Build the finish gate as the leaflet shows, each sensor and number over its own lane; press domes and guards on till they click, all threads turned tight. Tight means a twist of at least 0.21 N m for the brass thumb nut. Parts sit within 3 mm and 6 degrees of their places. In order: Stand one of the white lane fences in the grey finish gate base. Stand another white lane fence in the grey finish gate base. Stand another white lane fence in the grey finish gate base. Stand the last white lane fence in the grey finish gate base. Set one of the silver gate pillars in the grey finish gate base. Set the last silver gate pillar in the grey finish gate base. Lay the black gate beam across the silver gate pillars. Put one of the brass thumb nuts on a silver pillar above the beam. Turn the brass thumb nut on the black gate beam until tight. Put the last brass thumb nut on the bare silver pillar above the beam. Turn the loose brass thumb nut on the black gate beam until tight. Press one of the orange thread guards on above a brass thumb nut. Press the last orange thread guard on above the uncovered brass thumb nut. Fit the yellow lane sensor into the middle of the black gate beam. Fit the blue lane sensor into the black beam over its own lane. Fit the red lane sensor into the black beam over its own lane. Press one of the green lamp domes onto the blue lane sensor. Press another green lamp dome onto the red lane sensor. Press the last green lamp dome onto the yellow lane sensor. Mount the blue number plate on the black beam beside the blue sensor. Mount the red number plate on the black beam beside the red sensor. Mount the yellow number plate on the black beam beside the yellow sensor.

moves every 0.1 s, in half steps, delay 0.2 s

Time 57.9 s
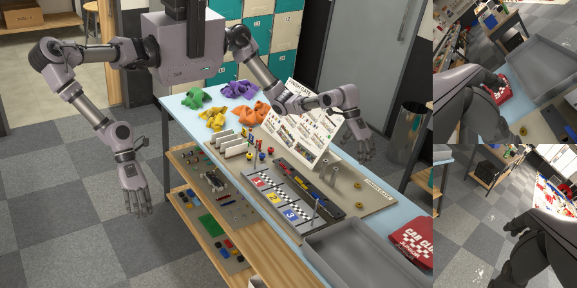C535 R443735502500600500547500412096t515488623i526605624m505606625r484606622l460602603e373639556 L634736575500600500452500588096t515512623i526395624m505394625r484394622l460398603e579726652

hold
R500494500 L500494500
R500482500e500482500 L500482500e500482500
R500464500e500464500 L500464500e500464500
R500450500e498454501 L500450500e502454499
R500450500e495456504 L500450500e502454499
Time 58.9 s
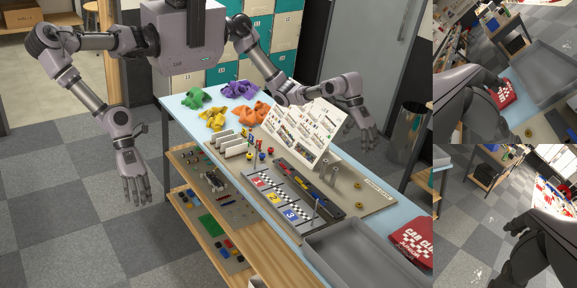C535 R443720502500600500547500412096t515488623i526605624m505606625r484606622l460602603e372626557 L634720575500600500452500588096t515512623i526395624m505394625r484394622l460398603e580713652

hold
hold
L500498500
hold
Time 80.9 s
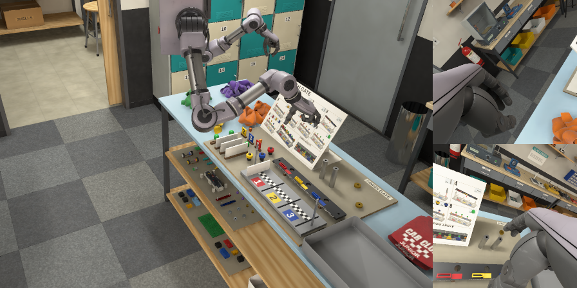C535 R595725623498599512599501511096t515488623i526605624m505606625r489540566l473538560e503709596 L578726799500600500401500490017t515469624i522438626m505437625r489460566l473462559e488726793

B507524532
B504515521
B502507509
hold
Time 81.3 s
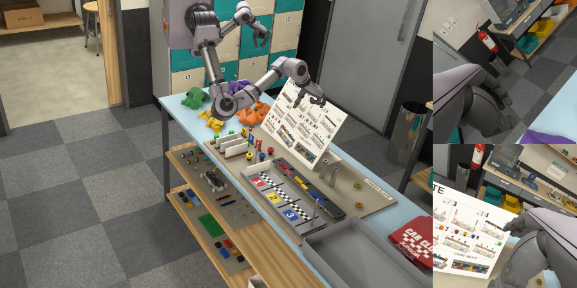C535 R606725653497599511597501523096t515488623i526605624m505606625r489540566l473538560e515709611 L568726826500600500403500478017t515469624i522438626m505437625r489460566l473462559e480726806

hold
hold
hold
R475522505499480498500t500501500i500499500m500499500
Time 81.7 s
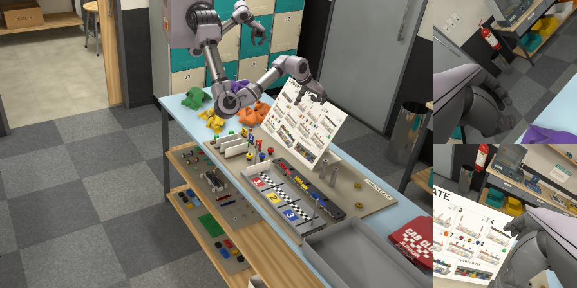C535 R606725653497599511597501523096t515488623i526605624m505606625r489540566l473538560e515709612 L568726826500600500403500478017t515469624i522438626m505437625r489460566l473462559e480726806

R448546510499456498500t500504501i500496501m500495500
R425562511496442498500t500508501i499493501m500492500
R421566515497436497500t500510501i499491501m500490500
R417570516499432498500t500511500i499490500m500489500
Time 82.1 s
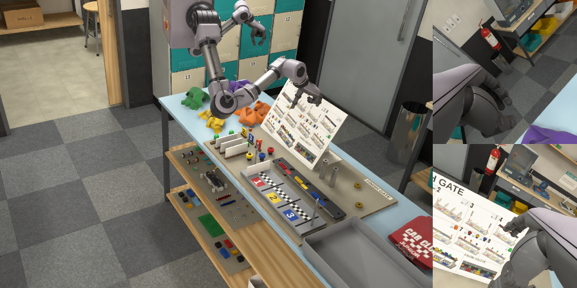C535 R599731655495599509590500543096t515490624i526603625m505603625r489540566l473538560e507702602 L567726826500600500403500478017t515469624i522438626m505437625r489460566l473462559e480726806

R417570516499432498500t500510500i499490500m500489500
R414572516499430496500t500510500i499490500m500489500
R414572516499432496500t500511500i499490500m500489500
R415570515500432497500t500511500i499490500m500489500
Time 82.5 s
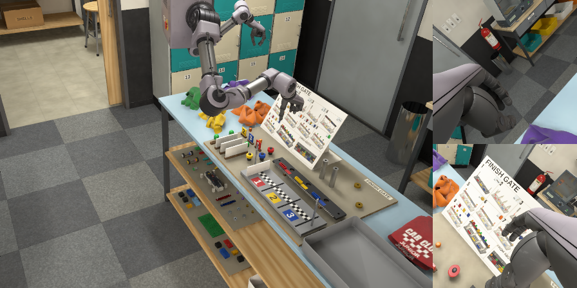C535 R581746658494600504559500581070t515504624i524589626m505589625r489540566l473538560e499696597 L568726826500600500403500478017t515469624i522438626m505437625r489460566l473462559e480726806

R415572518500430497500t500511500i499490500m500489500
R414574516500430497500t500510500i499489500m500489500
R414572516500432497500t500510500i499489500m500490500
R415570515500432497500t500509500i499489500m500490500
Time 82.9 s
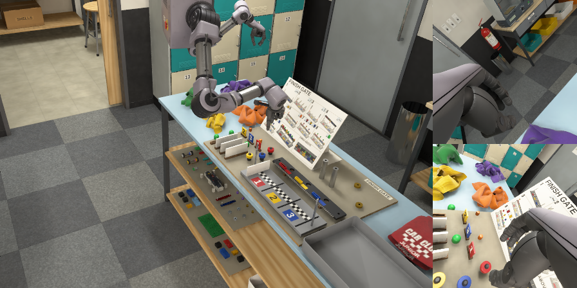C535 R561764661497600501506500600040t515519624i523574626m505573625r489540566l473538560e491706604 L568726826500600500403500477017t515469624i522438626m505437625r489460566l473462559e480726806

R418570515500434497500t500510500i499493500m500495500
R432566513500444497500t500503500i500495500m500495500
R453554509499460498500t500504500
R474532504500478500500t500503499i500497499m500497499l500500499
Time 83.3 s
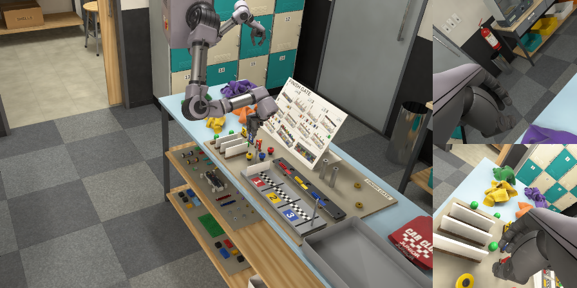C535 R546777664500600501465499594021t515529624i522564626m505565625r489540566l473538560e481718620 L567726826500600500403500477017t515469624i522438626m505437625r489460566l473462559e480726806

R491510502t501511497i500494498m500495498r500500498l500500497
Rt500501500i500500499m500501500r500501500l500500499
Rm500501501r500500501l500500501
R501504502i500503501m500502501r500500501
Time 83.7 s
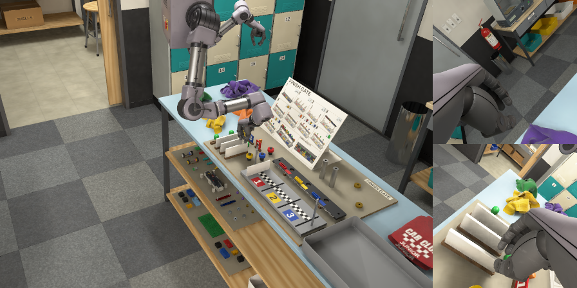C535 R541783665500600501452499588009t516535623i522559624m505560624r489540565l473538558e479721625 L568726826500600500403500477017t515469624i522438626m505437625r489460566l473462559e480726806

R502518499
R500534500498500501500
R500540500
R498536501
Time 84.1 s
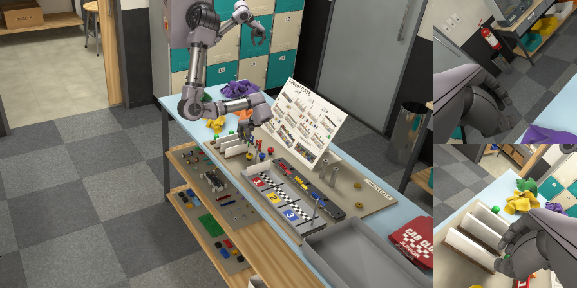C535 R541786665500600500453500588015t515532624i522562625m505562625r489540566l473538560e479722628 L568726826500600500403500477017t515469624i522438626m505437625r489460566l473462559e480726806

R500522500
hold
hold
hold
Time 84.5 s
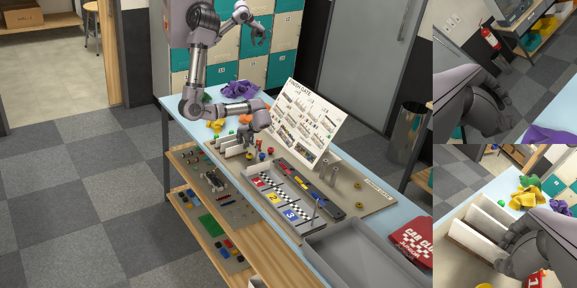C535 R541792665499600500453500588015t515532624i522562625m505562625r489540566l473538560e480724632 L568726826500600500403500477017t515469624i522438626m505437625r489460566l473462559e480726806

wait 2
Rt500503500i500497500m500497500
Rt500505500i500495500m500495500
Ri500495500m500495500
Rt500504500i499495500m500495500
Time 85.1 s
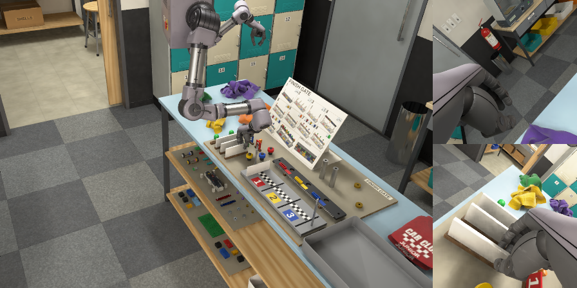C535 R541791665500600500453500588011t515534624i522560625m505559625r489540566l473538560e480724632 L568726826500600500403500477017t515469624i522438626m505437625r489460566l473462559e480726806

Rt500504500i499495500m500495500
Rt500504500i499494500m500495500
Rt500504499i500498499m500498499
Rt501511496i500496497m500496497r500500498l500500498
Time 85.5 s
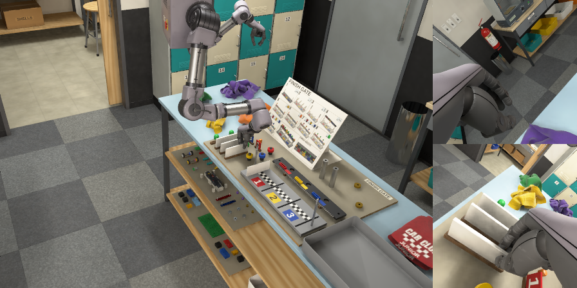C535 R541791665500600500453500588003t515536625i521554626m505554626r489540566l473538560e480724632 L568726826500600500403500477017t515469624i522438626m505437625r489460566l473462559e480726806

Rt502517493i500494496m500494496r500500497
Rt502517493i499492497m500493496r500500497l500500497
R500490500i499491497m500492496r500500497
R500470500r500500497l500500498
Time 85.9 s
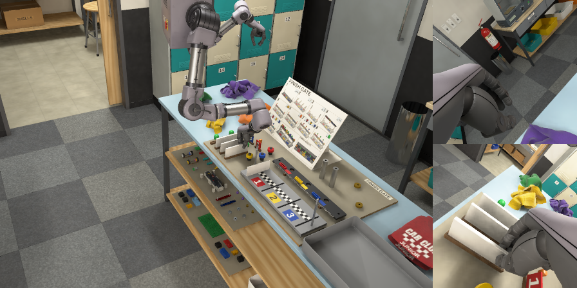C535 R541792665500600500453500588001t515539624i521555625m505555625r489540563l473538558e480724632 L568726826500600500403500477017t515469624i522438626m505437625r489460566l473462559e480726806

R502458499r500500497l500500498
R502456499r500500497l500500498
R500468500500500500500
R498484501r500501497l500501498
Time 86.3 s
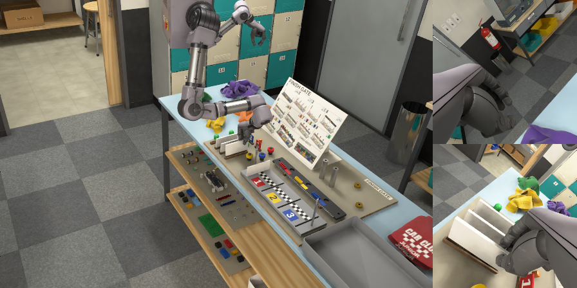C535 R541783665500600500453500588001t515539624i521555625m505554625r489540559l473538555e479722627 L568726826500600500403500477017t515469624i522438626m505437625r489460566l473462559e480726806

hold
R500500500
Rr500501499l500501498
R502482499
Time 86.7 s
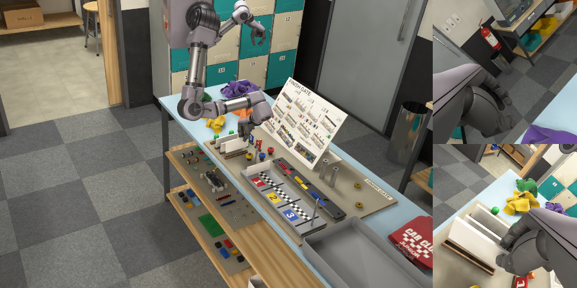C535 R541782665500600500453500588001t515539624i521555625m505554625r488541557l473539553e479721626 L568726826500600500403500477017t515469624i522438626m505437625r489460566l473462559e480726806

R504452499500502500500
R526444488498520501500
R564464474498550501500
R594486462500572503500
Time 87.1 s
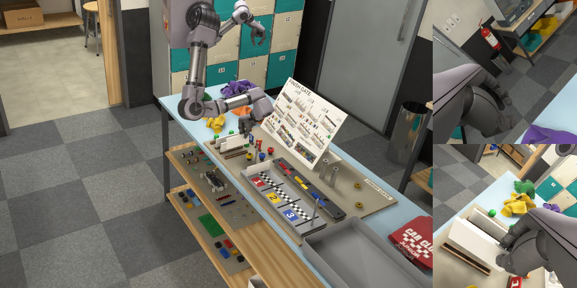C535 R543774664500600499458501591001t515539624i521555625m505554625r488542556l472539551e482717618 L567726826500600500403500478017t515469624i522438626m505437625r489460566l473462559e480726806

R605500457500580503500
R604508455497584503500
R602512450497590503500
R591510443498590501500
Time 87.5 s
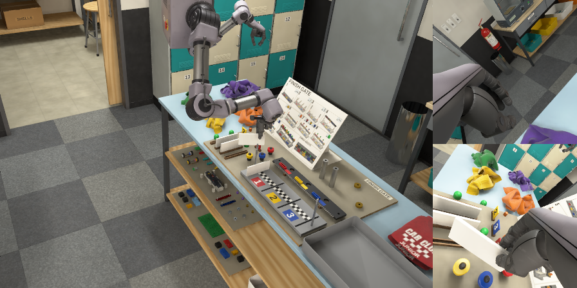C535 R564773655496600498513502599001t515539624i521555625m505554625r488542556l472539551e490709608 L568726826500600500403500477017t515469624i522438626m505437625r489460566l473462559e480726806

R574510436498592501500
R555512432498594501500
R540514426500596503500
R524512421500596503500
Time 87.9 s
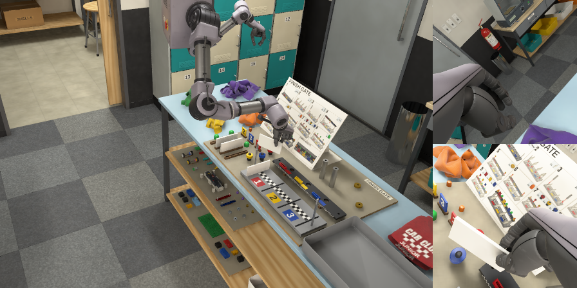C535 R580775643492600502572504570001t515539624i521555625m505554625r488542556l472539551e491707606 L568726826500600500403500478017t515469624i522438626m505437625r489460566l473462559e480726806

R510512417501594502500
R494514413500594500500
R476512407501594502500
R458512405501594502500
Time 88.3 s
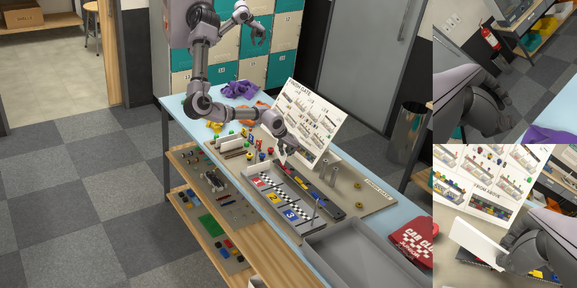C535 R583778626493599508599507507001t515539624i521555625m505554625r488542556l472539551e485705604 L568726826500600500403500478017t515469624i522438626m505437625r489460566l473462559e480726806

R443512404501590502500
R432512406503588500500
R428512404502584499500
R437514414502572499500
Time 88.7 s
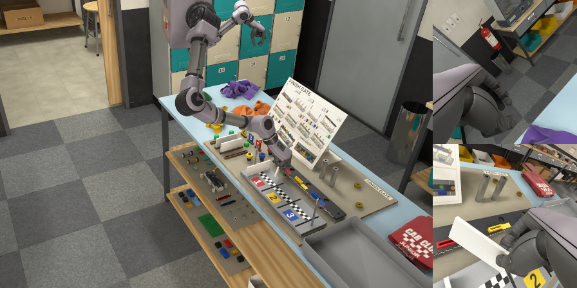C535 R570780603500599515578509439001t515539624i521555625m505554625r488542556l472539551e478696598 L568726826500600500403500478017t515469624i522438626m505437625r489460566l473462559e480726806

R452518435501556502500
R472516464501536502500
R487510485
hold
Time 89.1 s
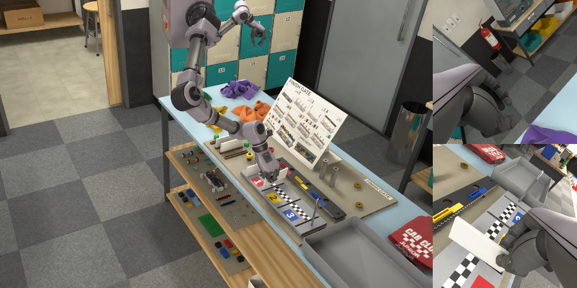C535 R562783592505599515552510415001t515539624i521555625m505554625r488542556l472539551e476691595 L568726826500600500403500477017t515469624i522438626m505437625r489460566l473462559e480726806

hold
hold
R498508501499500498500
R498514501497498497500i499490496r500501500l500501499
R498514504
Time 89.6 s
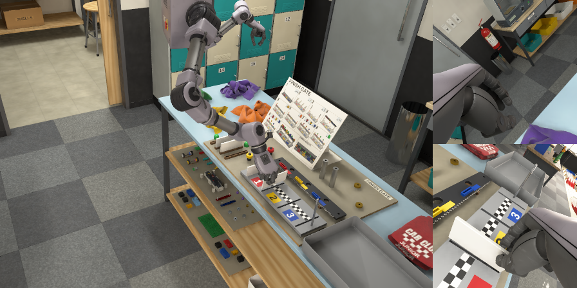C535 R562784591505599514552510415001t515539624i521555625m505554625r488542556l472539551e475693596 L568726826500600500403500477017t515469624i522438626m505437625r489460566l473462559e480726806

R501510502
R503506495
R502502493
R500502497497500497500
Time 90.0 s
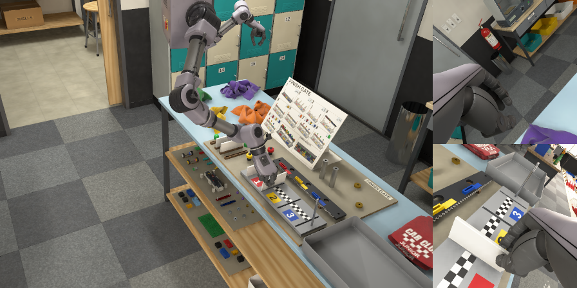C535 R562786592506599514553509415001t515539624i521555625m505554625r488543556l472540550e474696598 L568726826500600500403500477017t515469624i522438626m505437625r489460566l473462559e480726806

R497502503493502495500
R494504508486502496500
R495504510482500497500
R498506513482500500500
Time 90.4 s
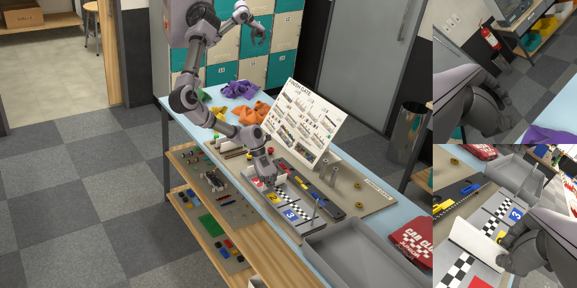C535 R561787591508599508552503415001t515539624i521555625m505554625r488543556l472540550e472699601 L568726826500600500403500477017t515469624i522438626m505437625r489460566l473462559e480726806

R499506511483500502500
R501504507489500502500
hold
hold
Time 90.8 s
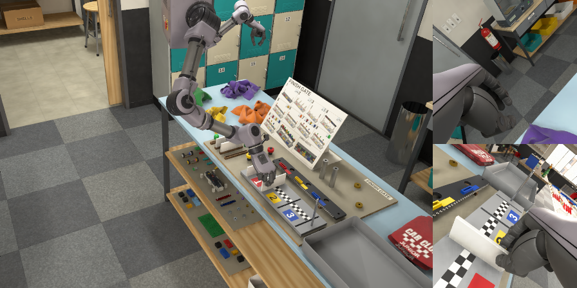C535 R561788593508600497552493415001t515539624i521555625m505554625r488543556l472540550e470706608 L568726826500600500403500477017t515469624i522438626m505437625r489460566l473462559e480726806

hold
R500506500
R500510500
R501508502
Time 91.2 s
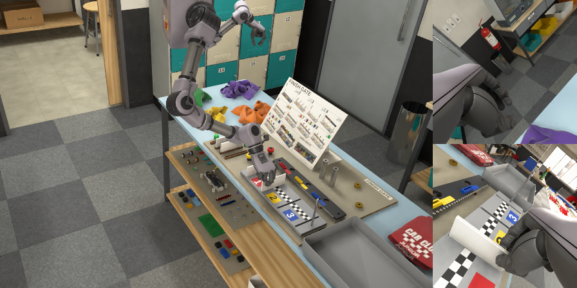C535 R561788593508600496552493415001t515539624i521555625m505554625r488543556l472540550e470707609 L568726826500600500403500477017t515469624i522438626m505437625r489460566l473462559e480726806

hold
hold
hold
Rt501508497i500495498m500496498
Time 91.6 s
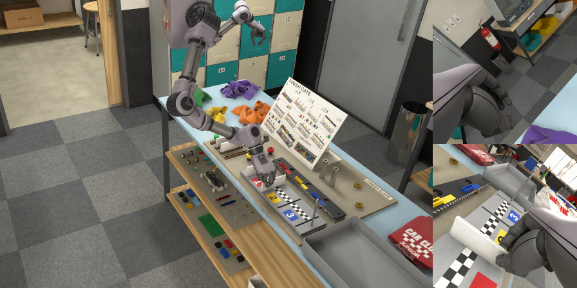C535 R561789593508600496552493415001t515539624i521555625m505554625r488543556l472540550e470708610 L568726826500600500403500477017t515469624i522438626m505437625r489460566l473462559e480726806

Rt500499500i500499500m500499500
Ri500501500m500501500
Ri500501500
Rt500500499i500501500m500502500
Rt500499500i500501500
